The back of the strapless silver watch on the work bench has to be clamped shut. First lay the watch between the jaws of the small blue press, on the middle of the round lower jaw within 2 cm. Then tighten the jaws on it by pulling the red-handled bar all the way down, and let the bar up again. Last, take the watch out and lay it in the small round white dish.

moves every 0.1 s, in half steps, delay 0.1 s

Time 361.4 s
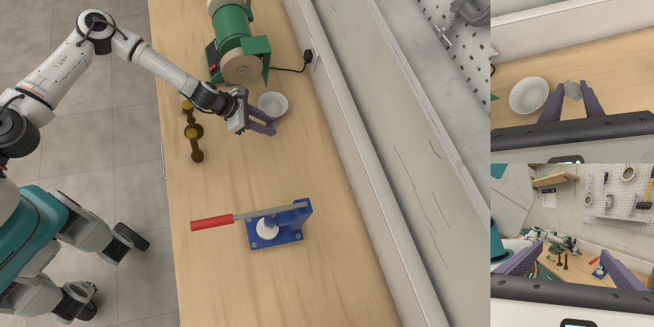C565 R388605234559507581580511441128e320667160 L528712387575565509513499401036e412638403

L497498601502466499500
L496498583502472499500
L495498563502478499500
L496498534
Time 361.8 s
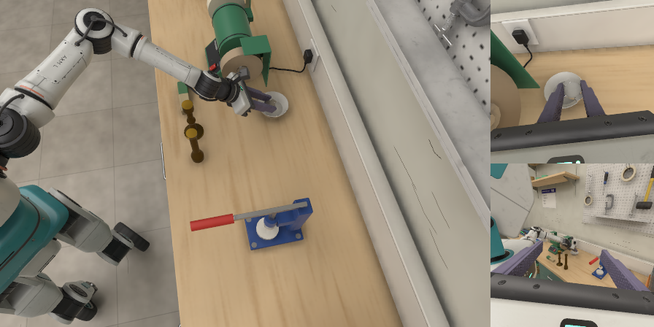C565 R388605234559507581580511441128e320667160 L527711407572565527535500406036e411638403

L499500508
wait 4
L502500499
hold
hold
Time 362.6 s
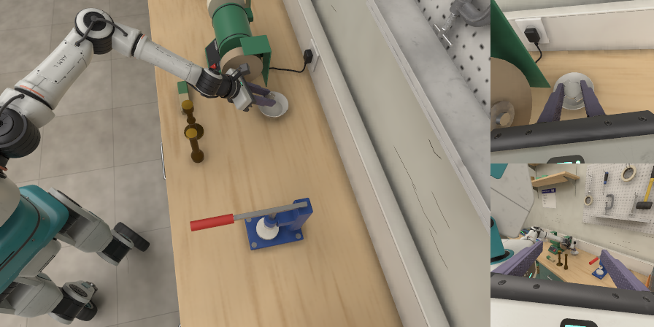C565 R388605234559507581580511441128e320667160 L527711409571564529538500407036e412638403

hold
L510520502
L519542508
L523552510
L520548509
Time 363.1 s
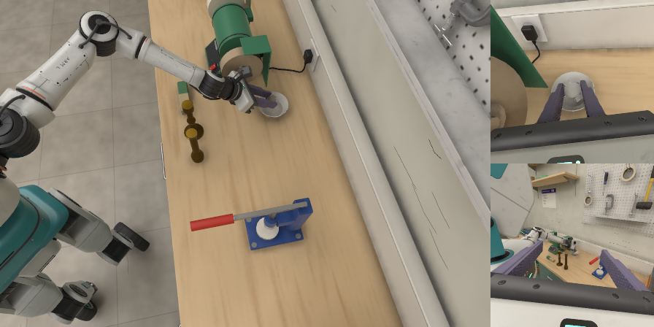C565 R388605234559507581580511441128e320667160 L530717410571564529538500407036e417640401

L515538506
L510526502500500500510
L506514501500500500509
hold
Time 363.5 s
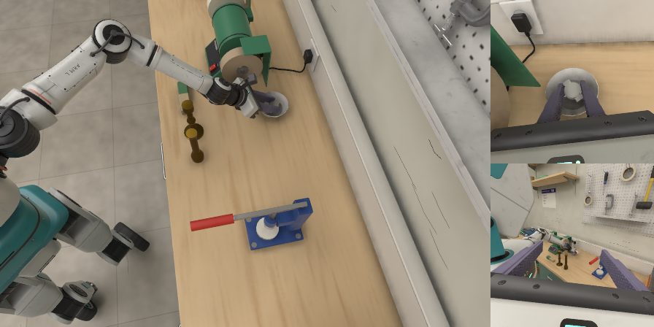C565 R388605234559507581580511441128e320667160 L533725412571564529538500407036e421642398

hold
hold
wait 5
L500500503
hold
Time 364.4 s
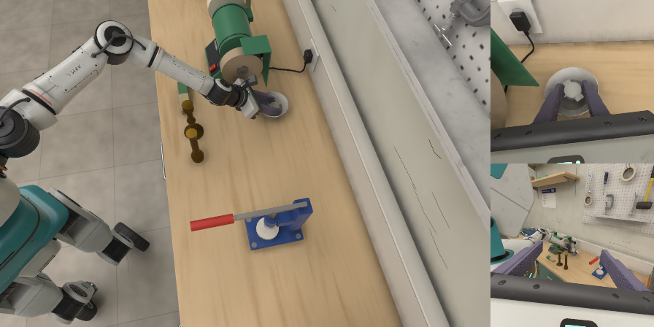C565 R388605234559507581580511441128e320667160 L533725412571564529538500407045e421642398

hold
hold
L496484498
L491462495500500500505
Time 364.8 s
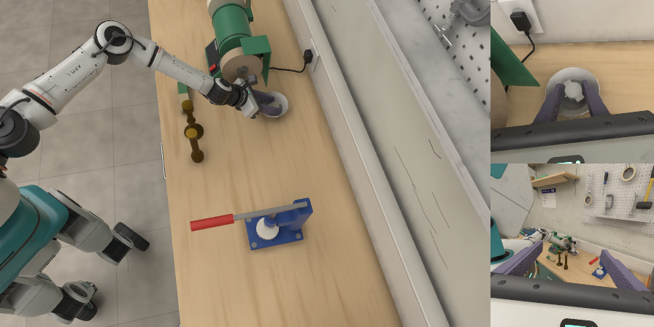C565 R388605234559507581580511441128e320667160 L533725412571564529538500407045e421642398

L481440489
L473428483500500500527
L472418481e450490525
L475416482500500500537
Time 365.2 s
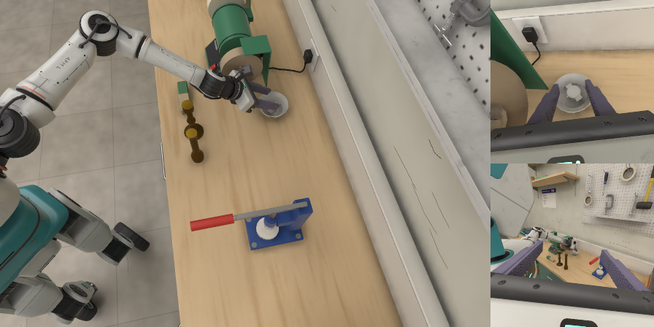C565 R388605234559507581580511441128e320667160 L528708409571564529538500408072e411639403

L474418487
L472424497500498500512
L477440498
L486458499
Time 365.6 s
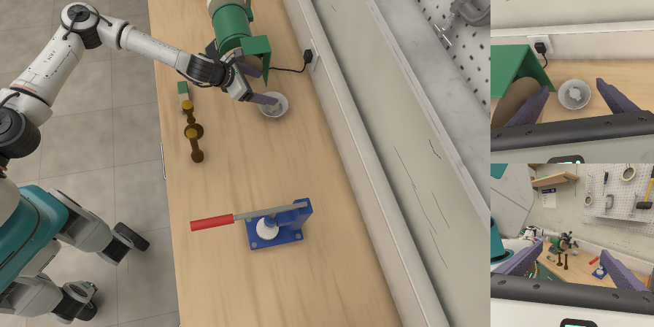C565 R388605234559507581580511441128e320667160 L522692407571564530539500408105e403636406

L494480499
hold
L501500502
hold
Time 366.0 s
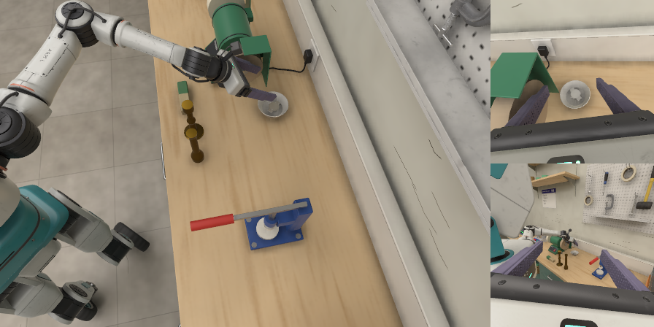C565 R388605234559507581580511441128e320667160 L521690407571564530539500408105e402636407

hold
hold
hold
hold
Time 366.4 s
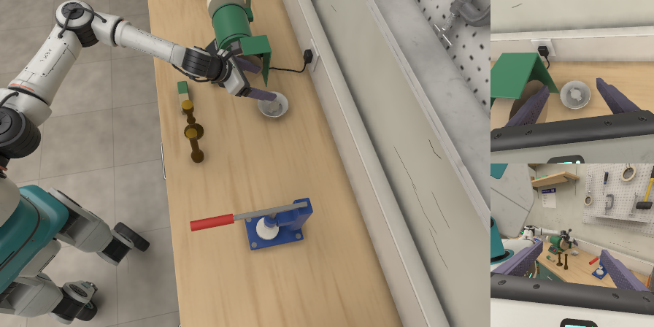C565 R388605234559507581580511441128e320667160 L521690407571564530539500408105e402636407

hold
hold
hold
hold
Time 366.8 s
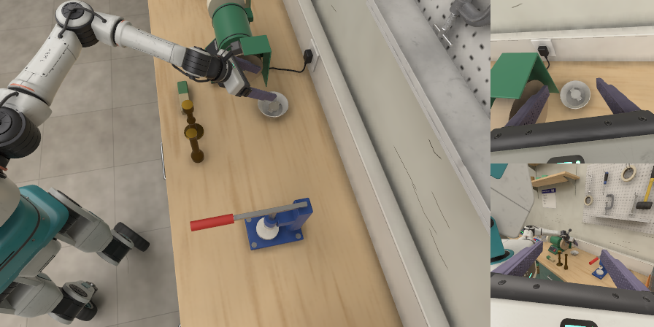C565 R388605234559507581580511441128e320667160 L521690407571564530539500408105e402636407

done
